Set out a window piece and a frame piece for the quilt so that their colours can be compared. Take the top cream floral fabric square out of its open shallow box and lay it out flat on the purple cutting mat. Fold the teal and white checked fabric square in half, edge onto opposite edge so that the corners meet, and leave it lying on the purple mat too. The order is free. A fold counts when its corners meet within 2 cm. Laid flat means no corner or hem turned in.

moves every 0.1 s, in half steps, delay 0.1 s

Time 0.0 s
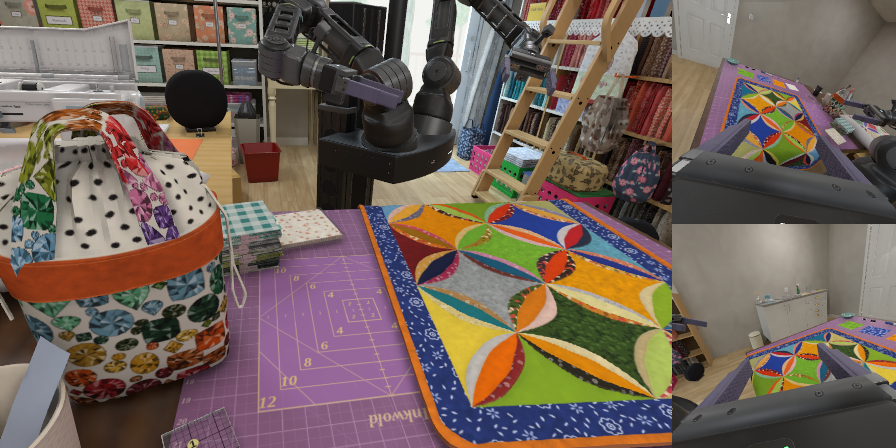C527 R535532445594522475476495403110e481491542 L630528510471536411405479522110e594461618

hold
R501498491502504501500
R499496476504510500500
R499494454508518498500 L503500499
R498492432511528498500
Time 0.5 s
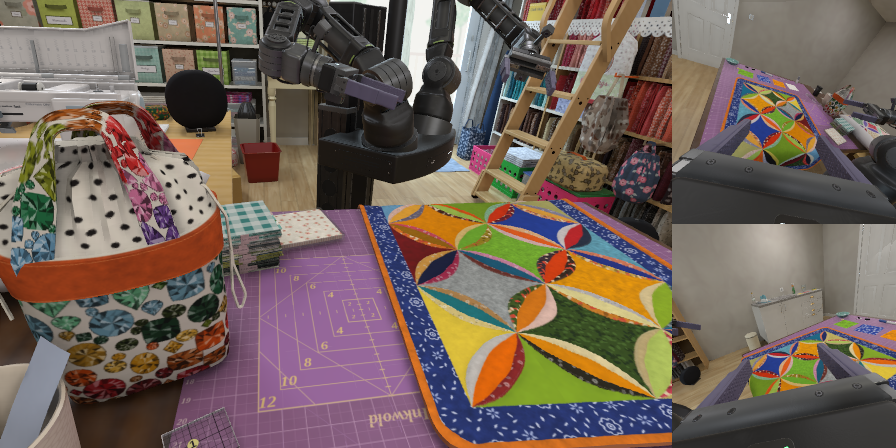C527 R535531442593523471471497404110e482490541 L630528511471536411405480522110e593461618

R494490420513534499500
R491492418514536497500
R489494421514536497500e506484487
R486496425515536495500
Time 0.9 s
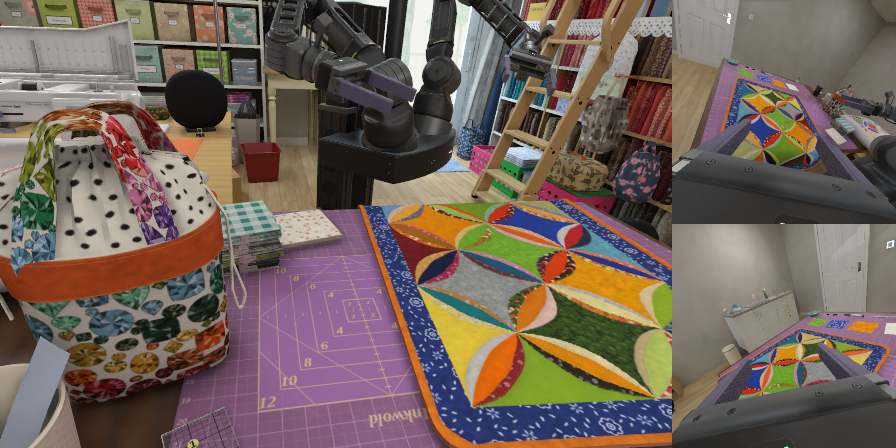C527 R533529425584525452449507415110e483485537 L630528510471536411405479522110e594461618

R483500430515536495500
R479504432515536495500
R476506437515536495500
R476510442515536495500
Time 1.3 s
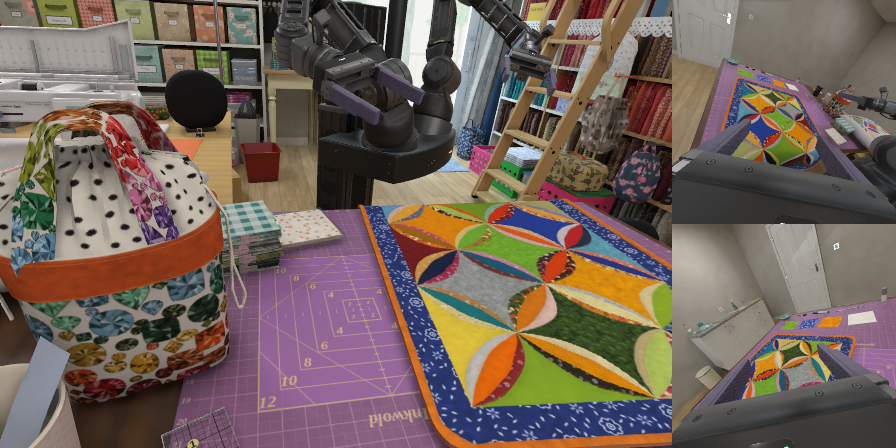C527 R529530409570529435429518432110e485480533 L630528510471536411405479522110e594461618

R474512448515536495500
R474516452518534495500
R473518457518534495500
R471522460517536496500
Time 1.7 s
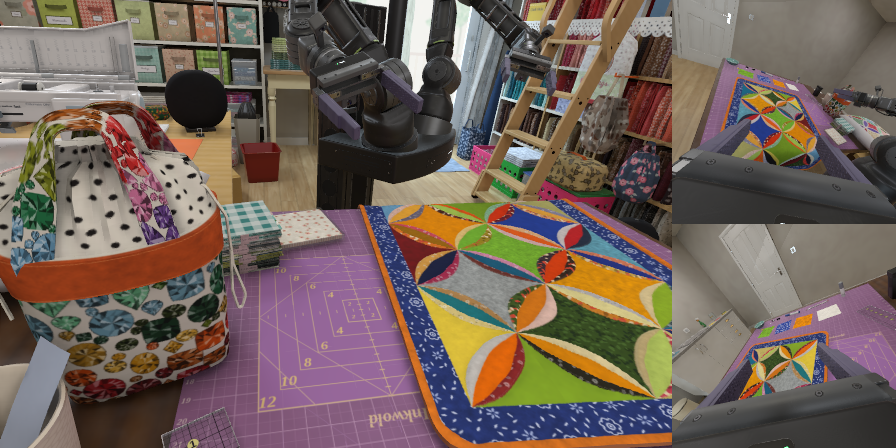C527 R524533398553536423415529455110e487476529 L630528510471536411405479522110e594461618

R468524468517534496500
R468526472517534496500
R469528478517534496500
R469532485517534496490
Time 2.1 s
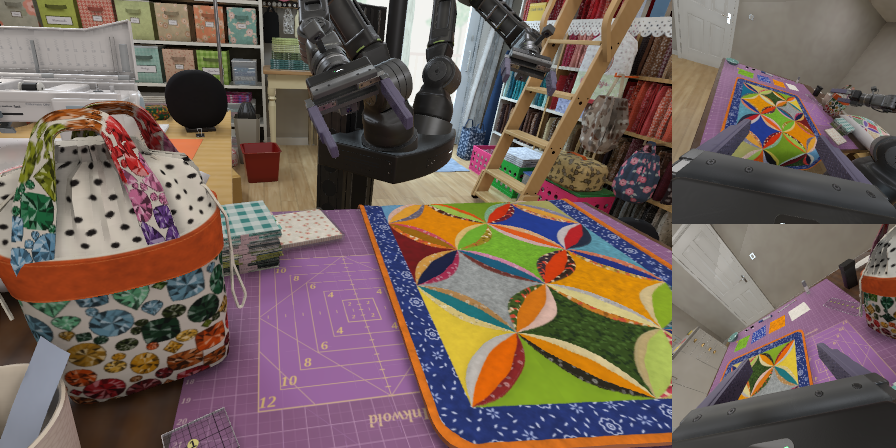C527 R517539391533545417408536483110e490472524 L630528510471536411405479522110e594461618

R468534491517534496500
R470536495518534497500
R469538499517534499500
R468538506517532499500
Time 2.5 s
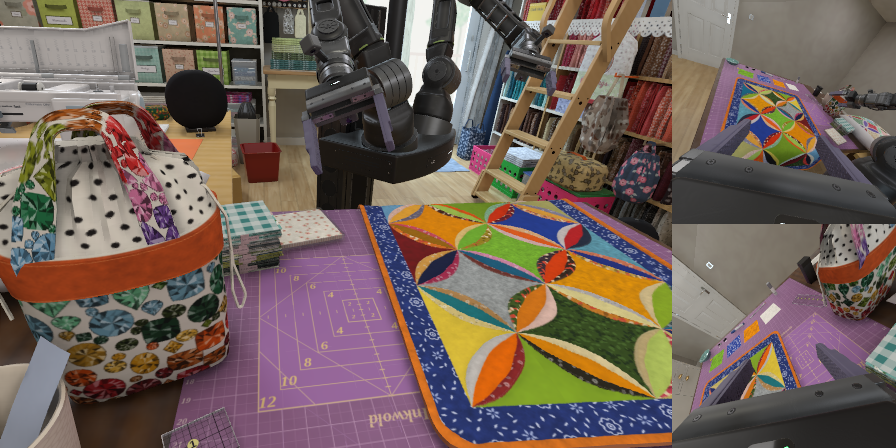C527 R509548389510557418409539515100e494467518 L630528510471536411405479522110e594461618

R468538513517532499500e542472472
R469538518519534500500e546472470
R470538524518534502500e537478472
R472540529518532502500e529482473
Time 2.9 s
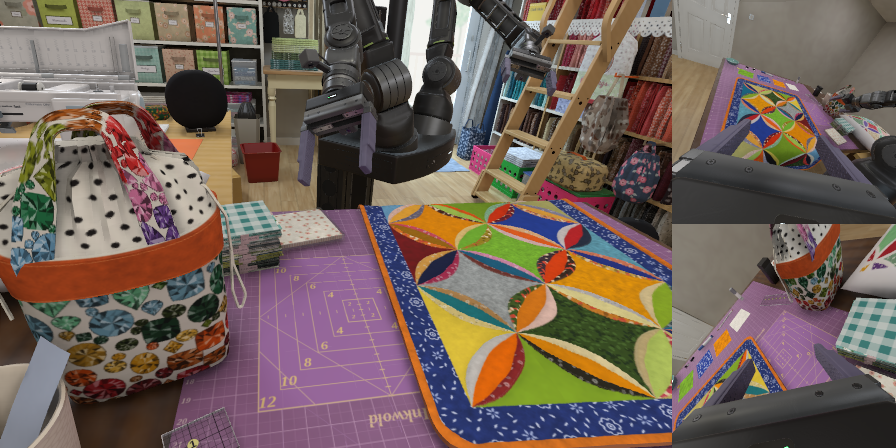C527 R502555392493566425415536540100e501463513 L630528510471536411405479522110e594461618

R473540535519532503500e522488476
R472538539519532503500e517492478
R474534545518532505500
R476532551519532507500
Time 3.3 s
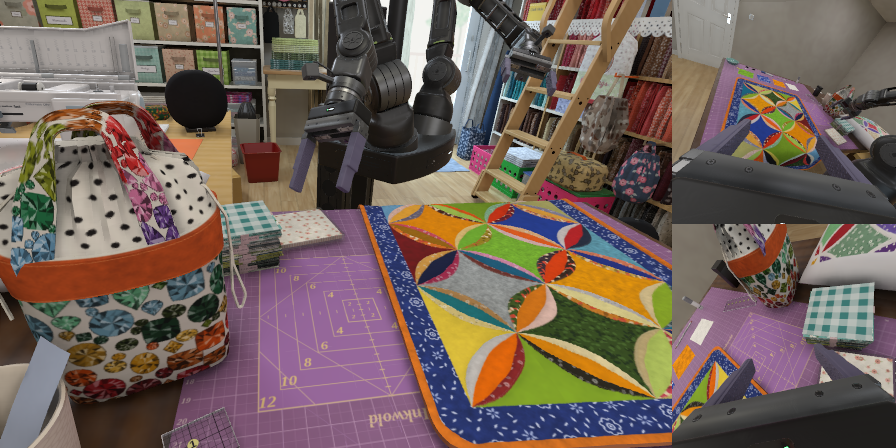C527 R496564400475576439428527563100e506460508 L630528510471536411405479522110e594461618

R478532557519532507500
R478528560519532507500
R479524562521532509500
R479520565520530510500
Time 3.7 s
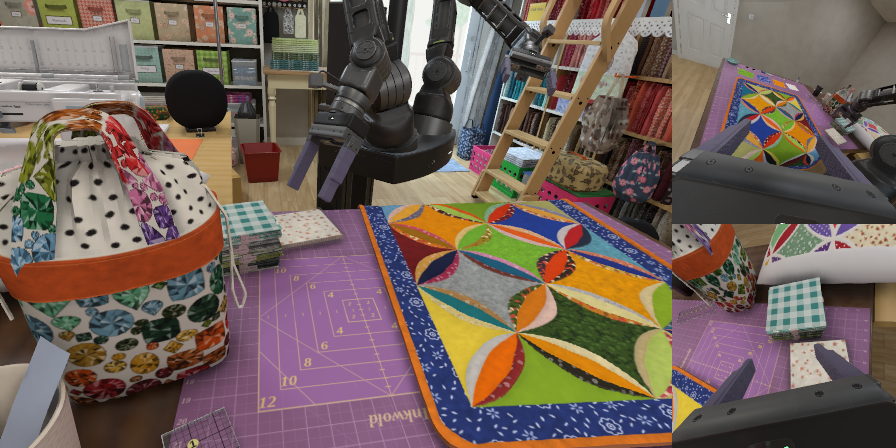C527 R491570413458581459445513582100e508459504 L630528510471536411405479522110e594461618

R485514557516524508500
R490510541513518506500
R495506523507510504500
R499502509503504502500
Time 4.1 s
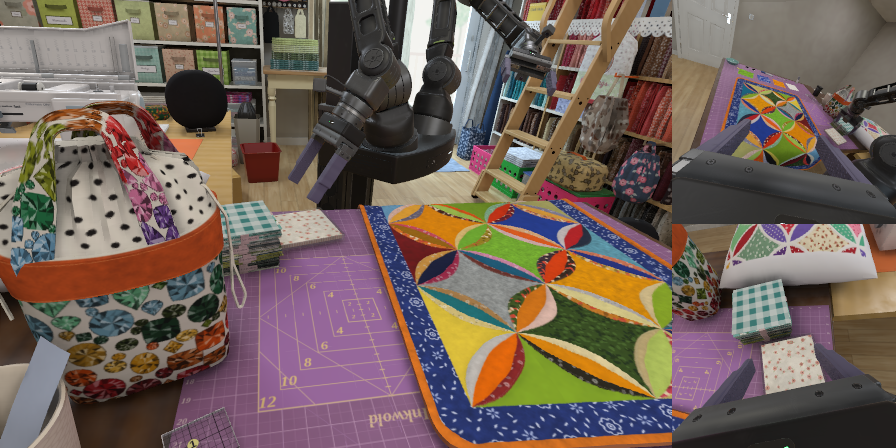C527 R488573424448582476458501591100e510459500 L630528510471536411405479522110e594461618

hold
hold
R497518501
R494538501
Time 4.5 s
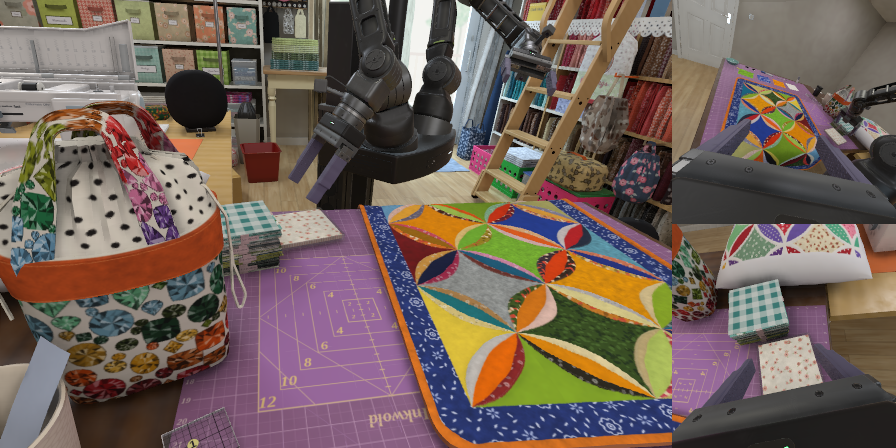C527 R488574424448582477459500591100e510459499 L630528510471536411405479522110e594461618

R494554501
R494562501499502497500
R497554501
R497538501500500500500
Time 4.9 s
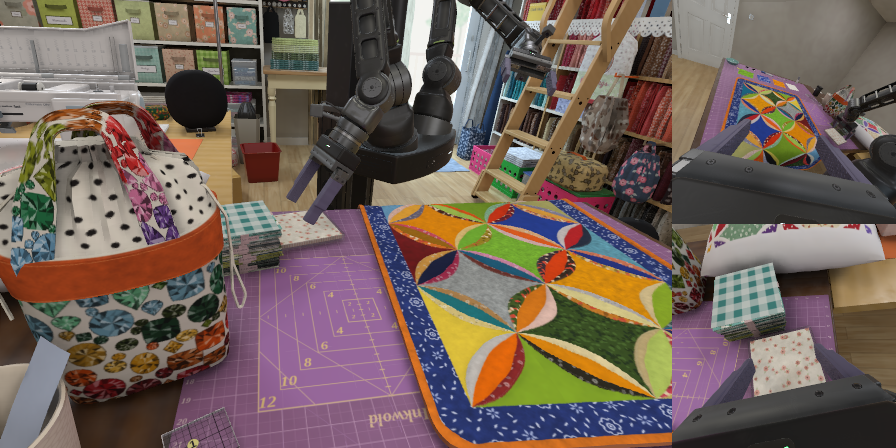C527 R487586424448583478460500592100e514459487 L630528510471536411405479522110e594461618

R499524502
R502516501
R502508501
hold
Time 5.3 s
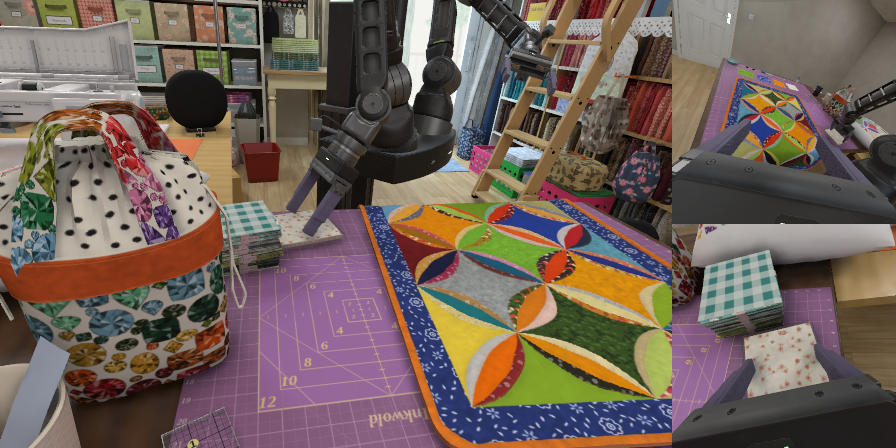C527 R487591424448582478460500592100e517461479 L630528510471536411405479522110e594461618

hold
R500504500
R500506500
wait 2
R500508500501500498490
R500508500501500498490
R500508500500500500490
hold
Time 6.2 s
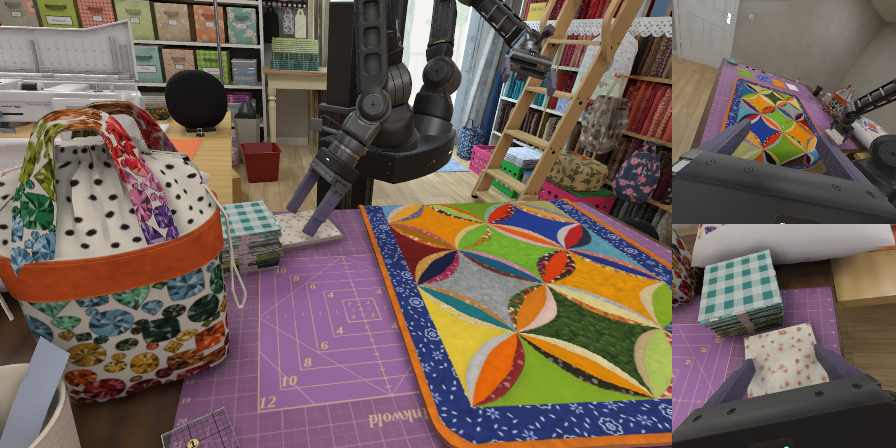C527 R487591424448582477460500592100e517461479 L630528511471536411405479522110e594461618

R500508500501500498490
R500508500501500498490
R500508500501500498490
R500508500501498498490
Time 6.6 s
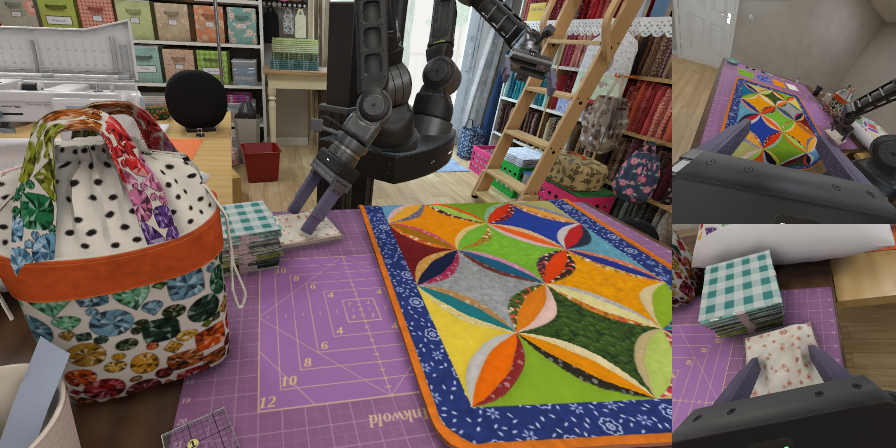C527 R487592424447582477460500592082e517461479 L630528511471536411405479522110e594461618

R499508502501498498490
R499508502501500498490
R499508502501500498490
R500508500501500498490
